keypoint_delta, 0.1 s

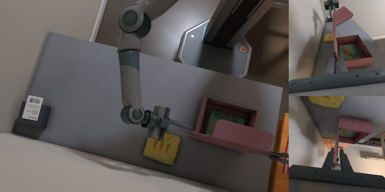R 172 1005 39, 84 50 -22, 26 0 97, 22. L 534 1043 -59, -83 51 22, 25 0 97, 8. Base. Camera 1245, 0 98 18, 100 0 0

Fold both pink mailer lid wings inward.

R519510499500500503498500493 L500500500501500505499500496 B500500500
